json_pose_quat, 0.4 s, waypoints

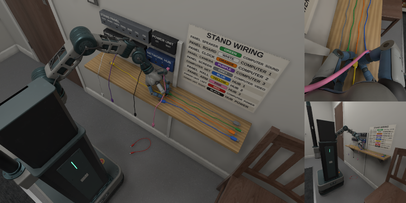R -312 -585 802, -58 -10 -81, 44 79 -42, 21, tips 0 -14 157, 21 0 124, 0 27 157, -26 0 157. Base. Camera -701 50 1693, 36 -49 -80, -80 -60 0
{"arm": {"position": [-0.312, -0.585, 0.802], "rotation": [0.275, -0.288, -0.906, 0.143], "gripper": 0.021, "thumb": [0.000, -0.014, 0.157], "index": [0.021, 0.000, 0.124], "middle": [0.000, 0.027, 0.157], "ring": [-0.026, 0.000, 0.157]}, "base": [0.000, 0.000, 0.000]}

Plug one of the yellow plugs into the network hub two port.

{"arm": {"position": [-0.304, -0.585, 0.801], "rotation": [0.300, -0.285, -0.897, 0.153], "gripper": 0.022, "index": [0.021, 0.000, 0.125], "ring": [-0.027, 0.000, 0.157]}}
